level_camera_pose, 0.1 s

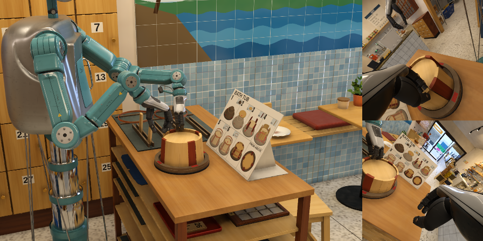R -88 601 1614, 0 100 1, 97 0 24, 19, tips 15 30 125, 21 64 126, 4 64 125. L -20 726 1975, 1 100 4, -11 -3 99, 6, tips 15 -37 124, 21 -58 125, 4 -58 125. Base. Camera 864, 0 33 94, 100 1 0
R478650653500600501597500524019t500500500i500500500m500500500 L495681744501600504489497599006t500500500i500500500m500500500 B500500500

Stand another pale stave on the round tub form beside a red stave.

R478650653500600501597500524020 L495683743501600504489497599000t500486495i500508497m500505498
